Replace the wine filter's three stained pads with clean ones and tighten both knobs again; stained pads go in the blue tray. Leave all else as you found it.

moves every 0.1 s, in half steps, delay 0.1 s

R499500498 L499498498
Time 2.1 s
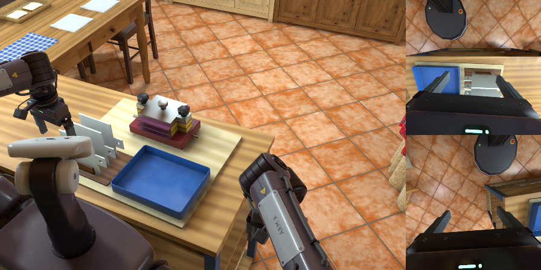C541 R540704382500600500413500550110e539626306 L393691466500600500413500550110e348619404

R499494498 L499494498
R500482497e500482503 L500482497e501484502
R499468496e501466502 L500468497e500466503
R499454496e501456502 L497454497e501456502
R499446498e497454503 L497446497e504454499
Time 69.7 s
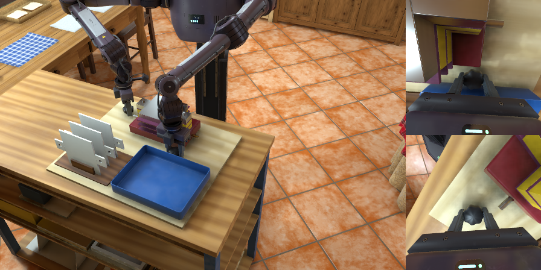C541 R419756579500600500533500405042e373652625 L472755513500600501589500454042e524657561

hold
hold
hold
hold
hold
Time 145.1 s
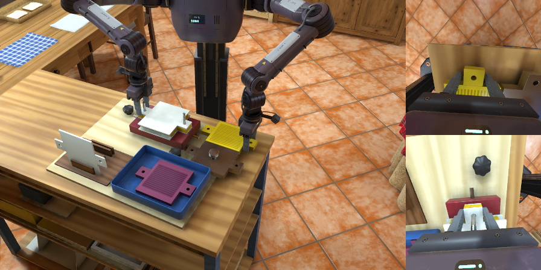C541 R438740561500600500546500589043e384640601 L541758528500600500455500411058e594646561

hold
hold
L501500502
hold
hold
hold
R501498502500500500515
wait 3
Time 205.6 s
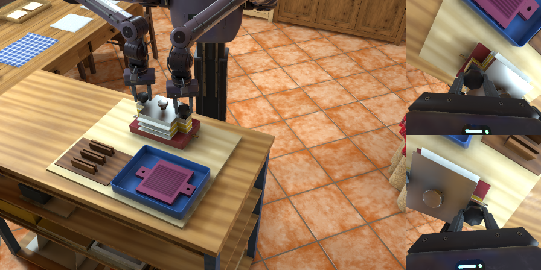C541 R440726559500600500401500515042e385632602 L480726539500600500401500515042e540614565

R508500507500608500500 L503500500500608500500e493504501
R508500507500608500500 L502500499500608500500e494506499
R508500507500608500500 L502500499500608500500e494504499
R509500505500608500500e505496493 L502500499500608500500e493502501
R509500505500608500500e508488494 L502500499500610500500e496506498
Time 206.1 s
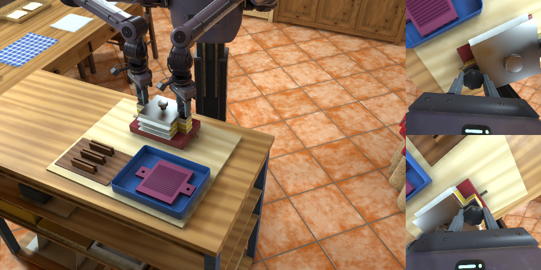C541 R439726560500600500463500593042e384634602 L480726539500600500462500592042e540614565

R511500504500608500500e503496495 L503500500501610502500e497508497
R511500504500608500500e501506494 L501500502501608502500e496506498
R511500504500606500500e499510496 L501500502500608500500e493506498
R510500502500608500500e502504496 L501500502501608502500e492504499
R510500502500608500500e505490496 L501500502501608502500e491502502
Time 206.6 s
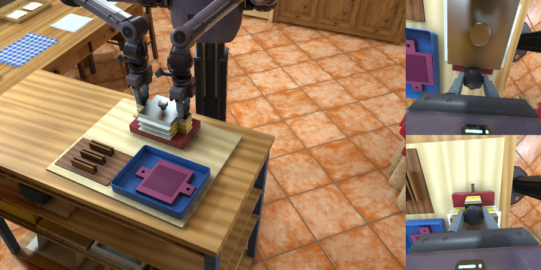C541 R439726560499600500552500586042e384634602 L480726539500600500551500586042e540614565

R510500500500606500500e503494495 L501500502500608500500
R510500500500600500500e501506494 L501500502500600500500
R510500500497586500512e500506497 L503500503500586500512
R507500499497552500500 L503500503500552500500
L503500503500518500500
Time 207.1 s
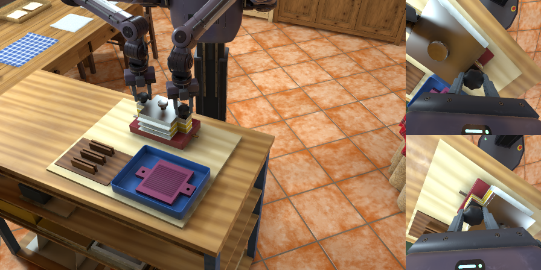C541 R440726560500600500599500511042e384634602 L480726539500600500599500511048e536610569

R507500499500502500500
L504498499500500500500
hold
hold
hold
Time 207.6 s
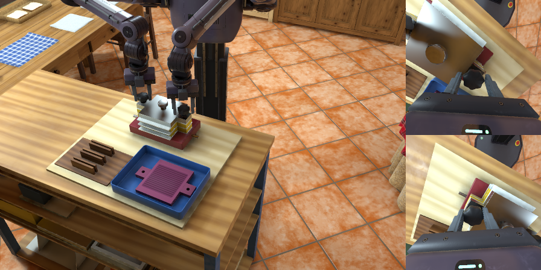C541 R440726560500600500600500509046e385634602 L480726539500600500600500510054e536610569

hold
hold
L501498504
hold
hold
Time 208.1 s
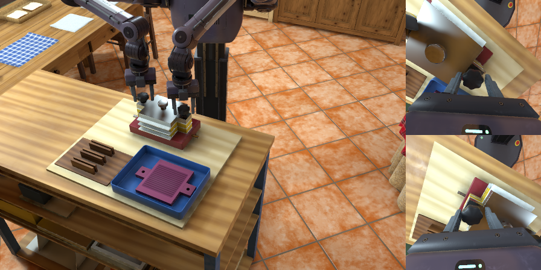C541 R440726560500600500600500510054e385634601 L480726539500600500600500510054e536610569

hold
hold
R504498502500454500500 L503500503500454500500
R503498503500408500500 L503500503500408500500
R501498502500392500500e506486498 L501498502500394500500
R501498502500392500500 L503498500500392500500
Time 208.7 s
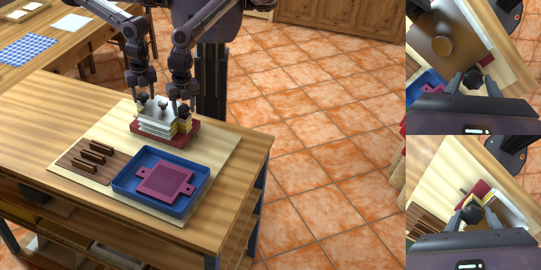C541 R440726560500600500586500552054e385633602 L480727539500600500586500552054e539614566

R503498500500392500500 L504498502500392500500
R503498503500392500500 L503500503500392500500
R501498502500392500500e505490496 L501500502498392501500
R501498502500392500500 L501498502498392501500
R504498502500392500500e507484497 L501498502500392500500
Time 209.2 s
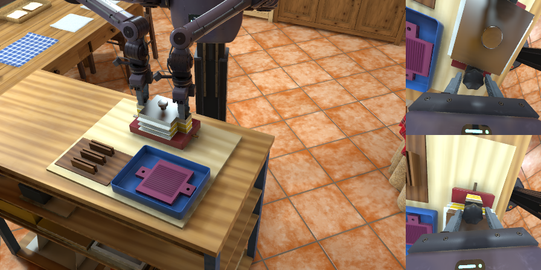C541 R440726560500600500509500600054e386631602 L480727539500600500509500600054e544621561

R504498502500392500500 L503500503500392500500
R501498502498392501500 L503498503500392500500
R501498502500392500500e504486499 L501498502500392500500
R503498503500392500500 L501500502500392500500
R501498502500392500500 L503500503500394500500e502520493
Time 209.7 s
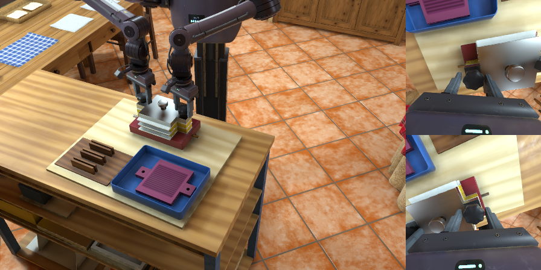C541 R440726560500600500414500551054e387627601 L480726539500600500413500550054e548631556

R503498500500392500500 L504498502500394500500e497510497
R503498503500392500500e497508497 L503498503500392500500e496500501
R503500503500392500500 L503498503500392500500e496500501
R500500503500392500500 L501498502500392500500e493502501
R501498502500392500500e500500497 L501498502500392500500e497506500
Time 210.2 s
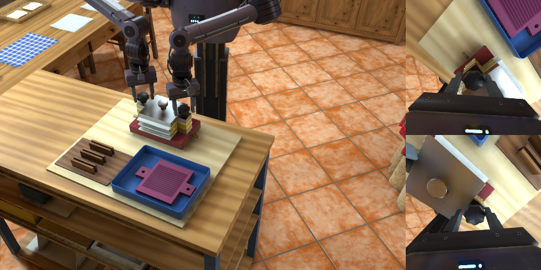C541 R440726560500600500412500452054e387626602 L480726539500600500412500452054e548632555

R503498503500392500500 L503498503500392500500e497502500
R504498502500392500500e500502497 L503500503500392500500e496502501
R504498502500392500500 L503500503500392500500e496500501
R501500502500392500500 L503498503500392500500e497504500
R501498502500392500500e499508496 L503498500500392500500e497504500
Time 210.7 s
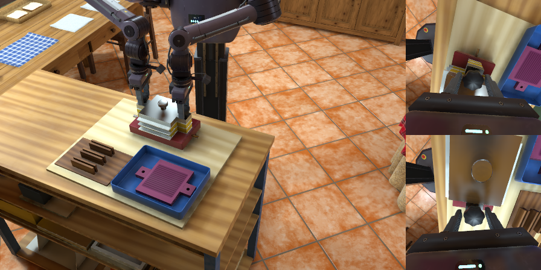C541 R440726560500600500496500400054e388626602 L480726539500600500496500400054e548632555

R503498503500400500500 L503500500500400500500e497502500
R501498502501414502500 L503500503500414500500e496498501
R501498502500448500500 L503498503500448500500
R503498503500482500500
hold
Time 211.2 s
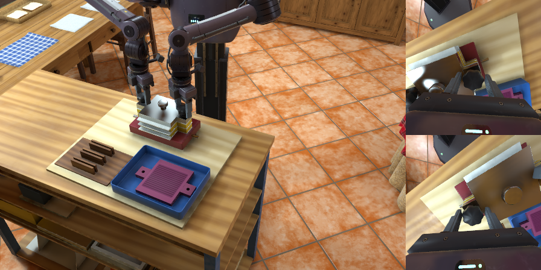C541 R440726560500600500563500422054e387626602 L480726539500600500563500422054e548632555

R503498503500502500477 L503498503500500500477
hold
hold
hold
R503498500
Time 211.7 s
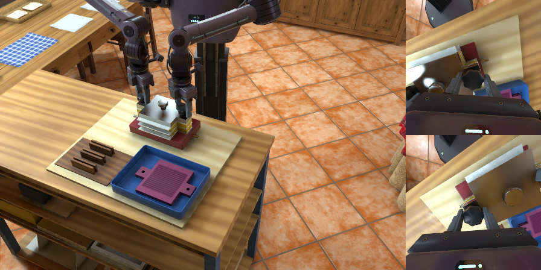C541 R440726560500600500563500423042e387626602 L480726539500600500563500423043e548632555

hold
R503498500500506500500 L503500500500508500500
R503498500500544500500 L503500500500546500500
R503498500498586501500 L503500500500586500500e492476509
R503500500500606500500 L503500500500604500500
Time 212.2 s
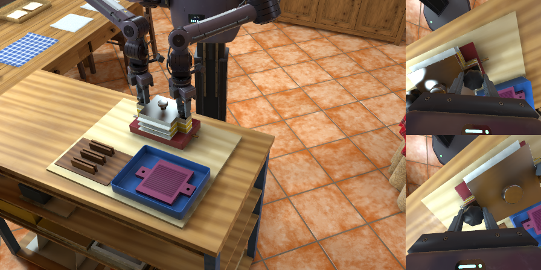C541 R440726560500600500543500410042e387628602 L480726539500600500543500410042e547629556

R501500502500608500500 L503500500500608500500e487470513
R503500503500608500500 L503500500500610500500
R503500503500610500500 L503500500500608500500
R504500505500608500500e500508497 L503500500500608500500e484470518
R502500506500608500500 L503500500500608500500
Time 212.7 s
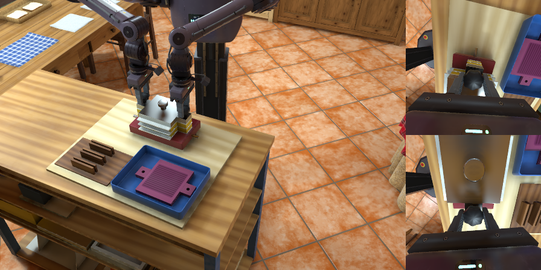C541 R440726559500600500445500417042e386631602 L480726539500600500445500416042e544621560

R502500506500608500500 L503500500500608500500
R505500506500608500500 L503500500500610500500e478472520
R505500506500608500500 L503500500500610500500
R506500508500608500500e502506496 L503500500500608500500e486490511
R506500508500608500500e502504496 L503500500500608500500e494504499
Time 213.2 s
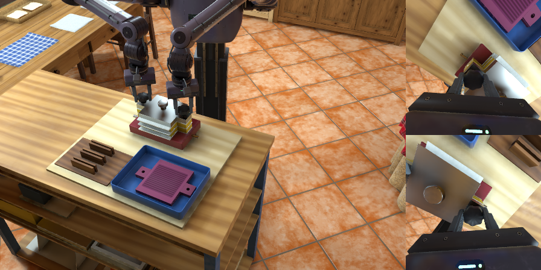C541 R440726559500600500400500505042e385634602 L480726539500600500400500505042e540614565

R506500508500608500500e500508497 L503500500500608500500e498508494
R509500508500608500500e502506496 L503500500500608500500e496508495
R509500508500608500500e506492495 L503500500500608500500e493504501
R511500507500606500500e506492495 L503500500500608500500e491502502
R511500507500606500500e502504496 L503500500500610500500e493506498
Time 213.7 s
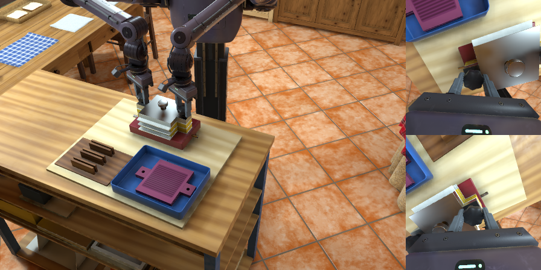C541 R439726560500600500453500588042e385634602 L480727539500600500452500588042e540614565

R511500504500608500500e499510496 L503500500500610500500e495506497
R511500504499608498500e500510497 L503500500500608500500e493504501
R511500504499608498500e503494497 L503500500500608500500e491502502
R510500502499608498500e505490496 L503500500500608500500e493504501
R511500501499608498500e502500496 L503500500500608500500e494504499
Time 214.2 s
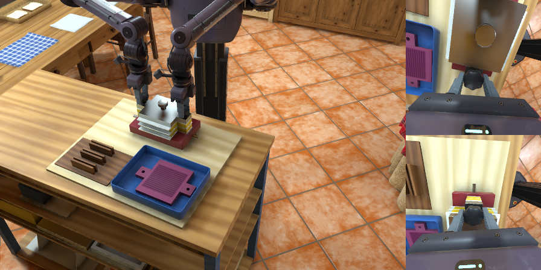C541 R439726560499600500552500585042e385634601 L480727539500600500552500586042e540614565

R510500500499606498500e499510498 L503500500500608500500e490500503
R510500500497598500500e499508498 L503500500500600500500
R510500500497586500512 L503500500500586500512
R507500499498552501500 L503500500500552500500
L503500500500518500500
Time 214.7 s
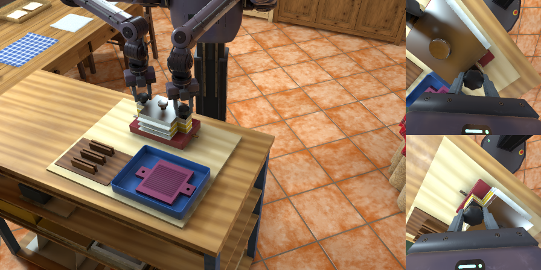C541 R440727560500600501599500513042e384635601 L480727539500600500599500513042e537611568

hold
hold
R504498502500500500500
hold
hold
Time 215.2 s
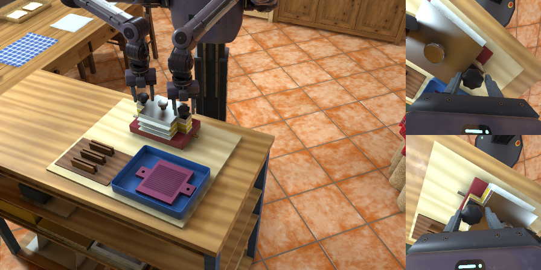C541 R441727560500600500600500510054e384636601 L480727539500600500599500510054e537611568

L503498503
hold
hold
R503498503500454500500 L503498503500454500500
R503498503500408500500 L503498503500408500500
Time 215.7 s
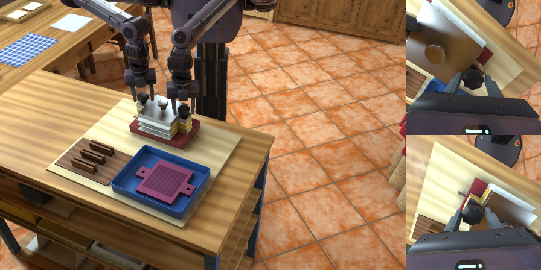C541 R440727560500600500600500510054e384635601 L480727539500600500599500510054e537611568

R501498502500392500500e503490497 L503500500500394500500
R501498502500392500500 L503500500500392500500
R501498502500392500500e506488498 L504500502500392500500
R503500503500392500500 L503498503500392500500
R501498502498392501500 L503498503500392500500
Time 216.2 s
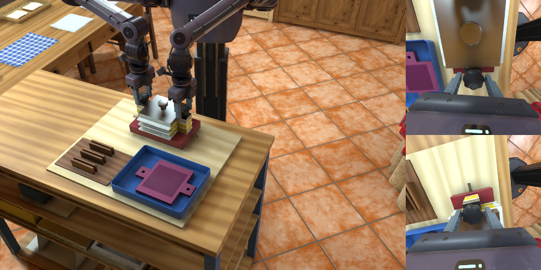C541 R440727560500600500540500592054e385633601 L480727539500600501540499592054e543620561

R501498502500392500500e505488496 L501498502498392501500
R503498500500392500500 L501500502500392500500
R503498500500392500500 L503500503500392500500
R503500503500392500500e506488498 L503500503499392498500
R503498503500392500500 L503498503500394500500
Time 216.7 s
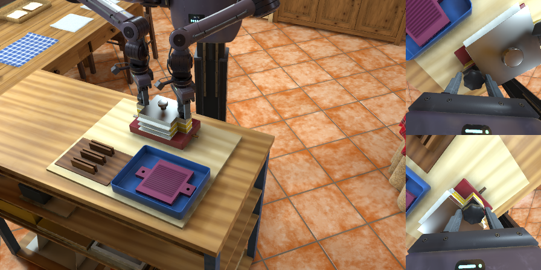C541 R440727560500600500441500581054e386630601 L480727539500600500441500581054e547629556

R503498503500392500500 L503498503500394500500e504526492
R503498503500392500500 L503498500500392500500e496508498
R501498502500392500500 L501498502500392500500
R501498502500392500500e507486497 L503498503500392500500e497504500
R501500502500392500500e500502497 L503500503500392500500e496498501
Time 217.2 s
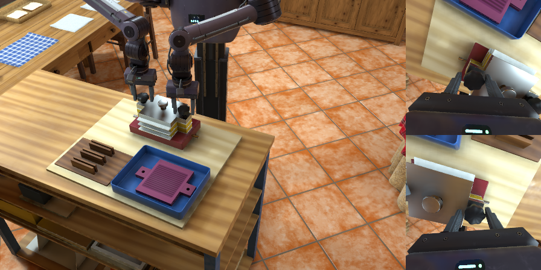C541 R440727560500600500400500501054e387628601 L480727539500600500400500502054e549633555

R503498503500392500500 L501498502500392500500e494496502
R503498503500392500500 L501498502500392500500e496500501
R503498500500392500500 L503498503500392500500e497504500
R501498502500392500500e500504497 L503498503500392500500e497504500
R503498503500392500500 L504500502500392500500e496506498
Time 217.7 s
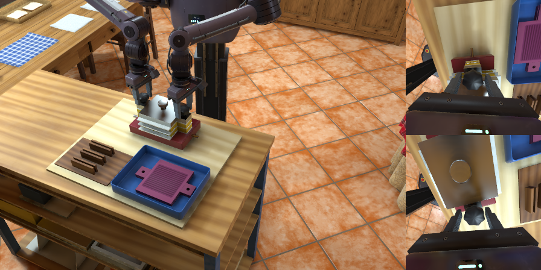C541 R440727560500600500457500410054e387627601 L480727539500600500457500410054e548632555

R503498503500392500500e500504497 L501500502500392500500e496500501
R501498502500394500500 L503500503500394500500e496500501
R501500502500400500500 L503498503500400500500e496500501
R501498502500412500500 L503498503500412500500
R503498503500448500500 L504498502500448500500
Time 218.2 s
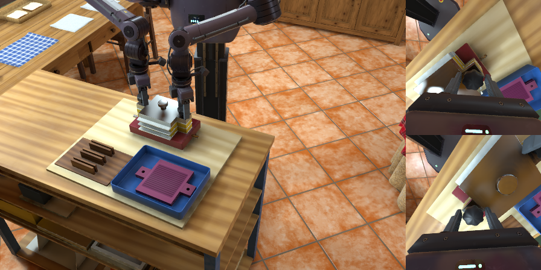C541 R440727560500600500551500414054e388626602 L480727539500600500551500414054e548633555

hold
R504498502500498500500 L501498502500498500500
R503498503500500500477 L501498502500500500477
hold
L503500503
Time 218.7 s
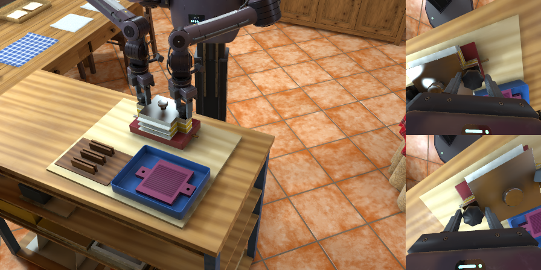C541 R440727560500600500564500423054e388626602 L480727539500600500563500423054e548634555

hold
R503498500
hold
R503498500500508500500 L503498500500508500500
R503498500500546500500 L503498500500546500500e492482506
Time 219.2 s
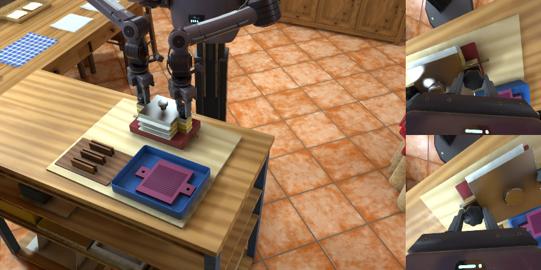C541 R440727560500600500563500422042e388626602 L480727539500600500563500422042e548634555

R503498500500586500500 L503498500500586500500
R503498500500604500500 L503498500500604500500
R501498502500608500500e499510496 L503498500500608500500e489470512
R503498503500608500500 L503498500500610500500
R503498503500608500500 L503498500500608500500
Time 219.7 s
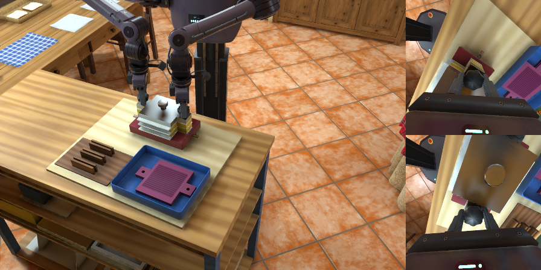C541 R440727560500600500483500401042e386629601 L480727539500600500483500401042e546626558

R501498504500608500500 L503498500500608500500e485470517
R502498506500608500500e500508497 L503498500500608500500
R502498506500610500500 L503498500500610500500
R503498507500610500500 L503498500500610500500
R505498506500608500500e500510497 L503498500500608500500e476474522
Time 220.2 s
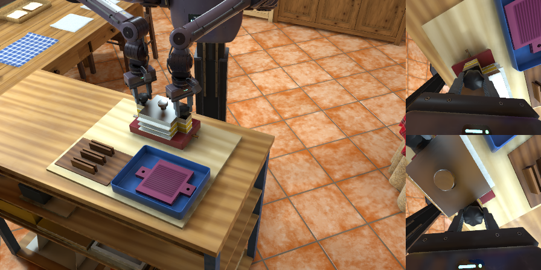C541 R440727559500600500411500455042e386631601 L480727539500600500411500455042e543619562

R506498508500606500500e502506496 L503498500500608500500e484484515
R506498508500608500500e499508496 L503498500500608500500e491498505
R506498508500608500500e499510496 L503498500500608500500e494500502
R509498508500608500500e499510496 L503498500500610500500e493502501
R509500508500608500500e501510494 L503498500500610500500e494504499
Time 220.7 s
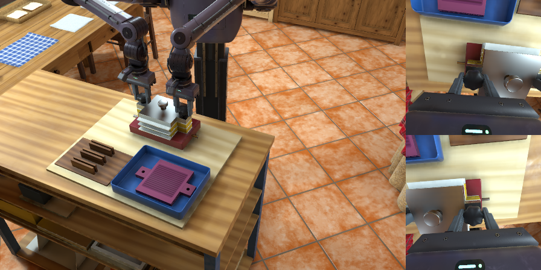C541 R439727559500600500415500553042e385634602 L480727539500600500415500553042e540615565

R511500507500608500500e501510494 L503498500500608500500e494504499
R511500507500608500500e505494496 L503498500500608500500e493504501
R511500504500608500500e505490496 L503498500500610500500e491502502
R511500504499606498500e502500496 L503498500500610500500e492504499
R511500504499608498500e500508497 L503498500500608500500e496508495
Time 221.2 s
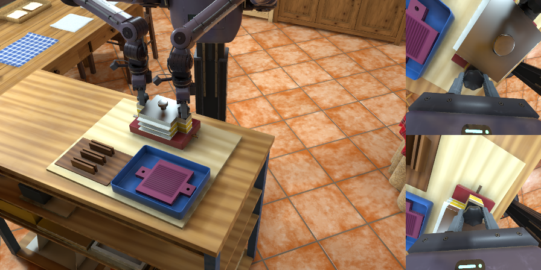C541 R439727560499600500513500599042e385634601 L480727539500600500513500599042e540614565

R510500502499608498500e499512498 L503498500500608500500e497508497
R511500501499608498500e502500496 L503498500500608500500e493504501
R510500500499606498500e505492496 L503498500500606500500e491500502
R510500500497598500500e503496497 L503498500500600500500
R510500500498586501512 L503498500500588500512
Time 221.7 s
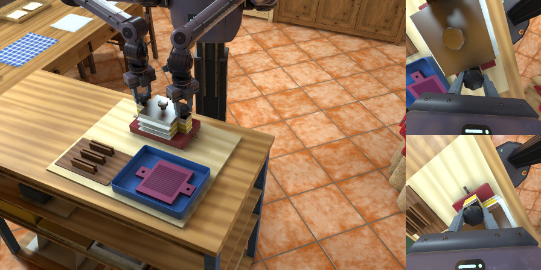C541 R439727560500600501591500541042e385634601 L480727539500600500591500541042e539614566

R507498499498552501500 L503498500500552500500
R507498499497518500500 L504498502500518500500
hold
hold
R504500502
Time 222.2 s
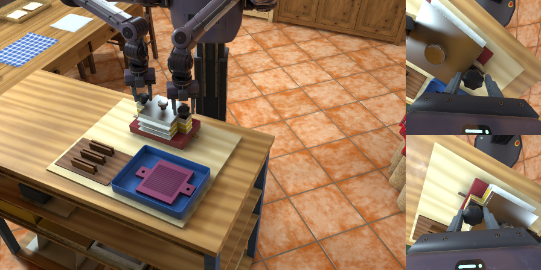C541 R440727560500600500600500510054e385635601 L480727539500600500600500510054e538612567

hold
hold
hold
hold
hold
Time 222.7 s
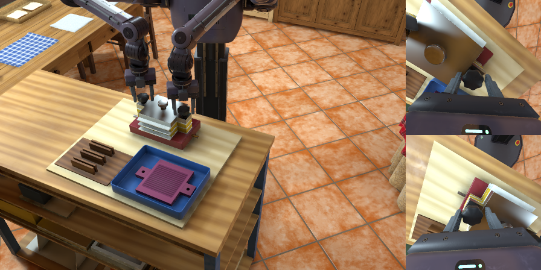C541 R440727560500600500600500510054e384635602 L480727539500600500600500510054e538612567

R503498500501454502500 L503498500500454500500
R501498502501408502500e506488495 L501498502500408500500
R503498503500394500500 L501500502500394500500
R504498502500392500500 L503500503500392500500
R501498502500392500500e505492496 L503498503500392500500
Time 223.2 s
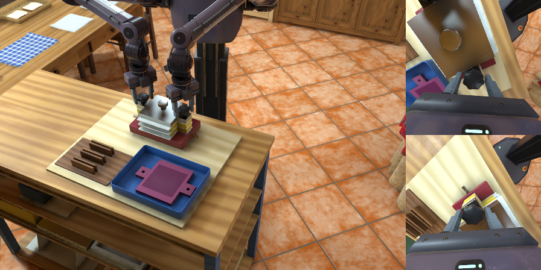C541 R440727560500600500573500568054e385633601 L480727539500600500573500568054e542618563

R501498502500392500500 L501498502500392500500
R503498503500392500500e506488498 L501498502500392500500
R503500503500392500500 L503500503500392500500
R503498500500392500500 L504500502500392500500
R501498502500392500500e507486497 L504498502500392500500
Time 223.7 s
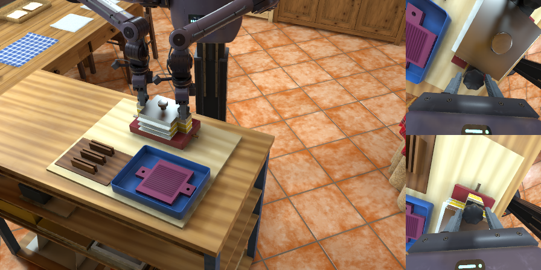C541 R440727560500600500479500598054e386631601 L480727539500600501479499598054e546627557

R501498502500392500500 L501498502499392498500
R503498503500392500500 L503498503499392498500
R503498503500392500500e507488497 L503500503500392500500e504522492
R503498503500392500500 L501500502500394500500e499508498
R504498502500392500500e499506498 L501498502500392500500e496498501
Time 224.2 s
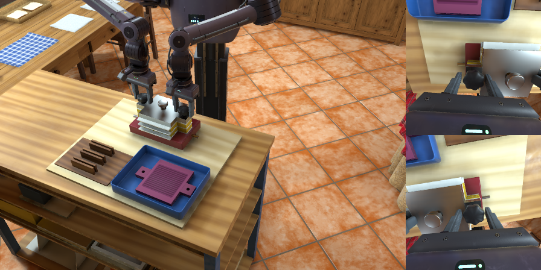C541 R440727560500600500409500542054e387627601 L480727539500600500409500541054e548633555

R501498502500392500500 L503498503500392500500e497502500
R501498502500392500500 L503498503500392500500e496498501
R503498500500392500500 L503500503500392500500
R503498503500392500500e497510497 L503498503500392500500e494504499
R503498503500390500500 L503498500500392500500e493498501
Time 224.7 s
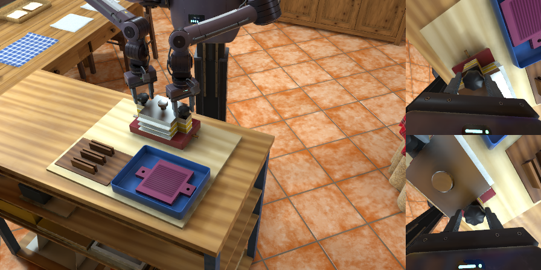C541 R440727560500600500424500435054e387627601 L480727539500600501424500435054e549633555

R500500503500392500500 L503498500499392498500e496498501
R501500502500392500500 L503500503500392500500e496500501
R503498503500392500500e497510497 L503500503500392500500e498504501
R504498502500394500500 L503498503500394500500e497504500
R501498502500400500500 L501498502500400500500e497504500
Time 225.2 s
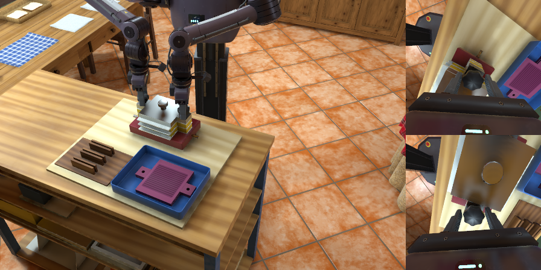C541 R440727560500600500517500401054e387628601 L480727539500600500517500401054e548633555

R501498502500412500500 L501498502500414500500e497502500
R503498503500448500500 L504498502500448500500
L504500502500482500500
R503498500500498500500
R501498502500500500477 L503498503500500500477
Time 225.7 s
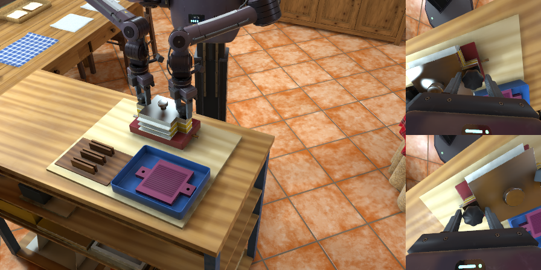C541 R440727560500600500564500423054e388626602 L480727539500600500564500423054e548633555

hold
hold
hold
hold
hold
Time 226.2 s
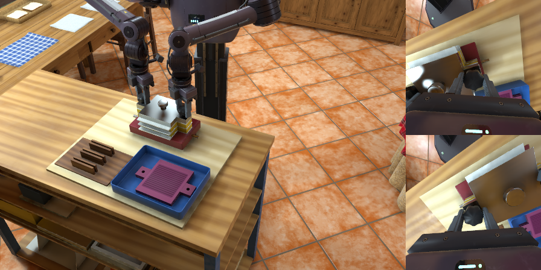C541 R440727560500600500564500423042e388626602 L480727539500600500564500423042e548633555

R504498502500508500500 L503498500500508500500
R504498502500546500500 L503500500500546500500e494486505
R504500502500586500500 L503500500500586500500
R504500502500604500500 L503500500500604500500
R504500502500608500500 L503500500500608500500e486468514
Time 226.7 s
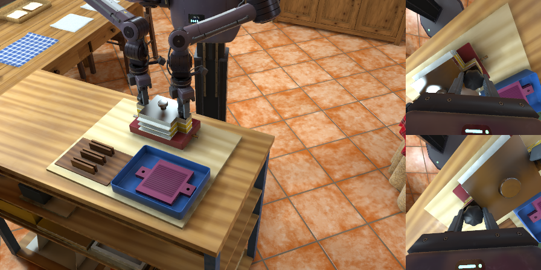C541 R440727560500600500525500403042e387629601 L480727539500600500525500403042e547629556

R503500503500608500500 L503500500500608500500
R503500503500608500500 L503500500500608500500
R504500505500608500500e499508498 L503500500500608500500
R504500505500608500500 L503500500500608500500e481470518
R504500505500608500500 L503500500500608500500
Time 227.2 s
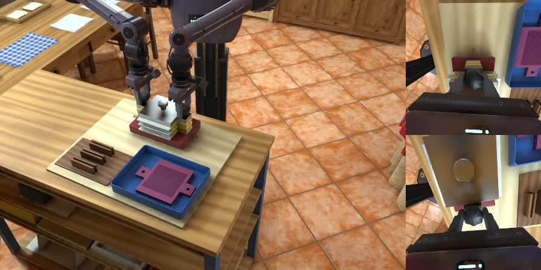C541 R440727560500600500431500428042e386631601 L480727539500600500430500428042e543620561

R505500506500608500500 L503500500500608500500
R505500506500610500500 L503500500500608500500e476474522
R505500506500608500500 L503500500500608500500e483484514
R506500508500608500500 L503500500500608500500e494500502
R508500507500608500500 L503500500500608500500e497508497
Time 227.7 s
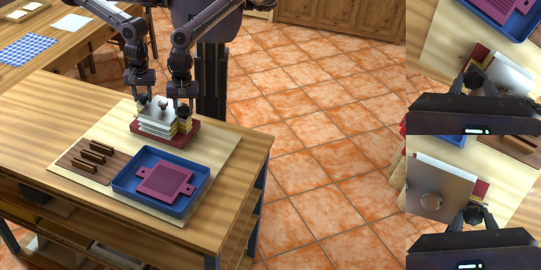C541 R440727559500600500402500522042e384635602 L480727539500600500403500523042e540615565

R508500507500608500500 L503500500500608500500e496506498
R508500507500608500500e503496495 L503500500500608500500e493502501
R509500505500608500500e506488495 L503500500500608500500e494504499
R509500505500608500500e503496495 L503500500500608500500e496506498
R509500505500608500500e502506496 L503500500500608500500e493504501
